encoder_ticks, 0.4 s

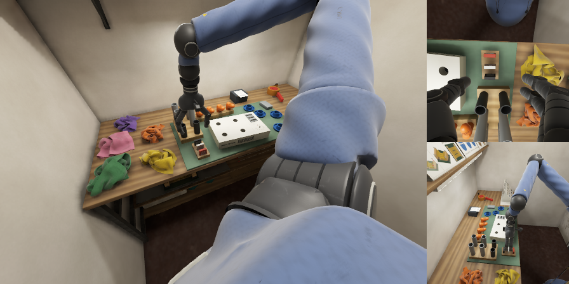R joints -31 123 32 129 -67 20 85, 570 -397 192, 1 4 -100, 41 91 5, 105, tips 0 -68 177, 15 59 178, -15 59 178. Torso joints 610. Base. Head -46 44. Camera 111 -66 630, 50 -51 -70, -72 -70 0
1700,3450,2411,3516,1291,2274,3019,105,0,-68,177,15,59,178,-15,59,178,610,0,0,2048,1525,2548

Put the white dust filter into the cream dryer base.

1650,3403,2366,3531,1329,2174,3107,76,0,-54,177,15,42,178,-15,42,178,610,0,0,2048,1525,2548
